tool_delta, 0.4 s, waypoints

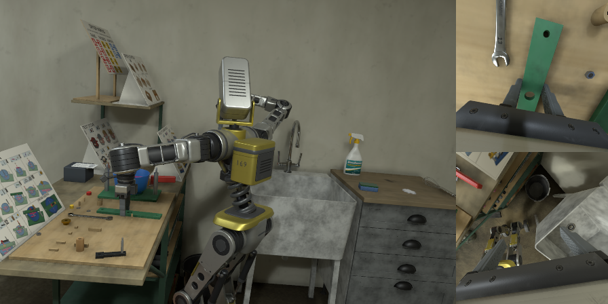R 18 282 1916, 0 100 0, 56 0 83, 110. L -368 555 1357, 0 100 0, 5 0 100, 39. Base. Camera 580, 2 20 98, 100 -9 0

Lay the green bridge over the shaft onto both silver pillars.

L502504471500500500490 B500500500
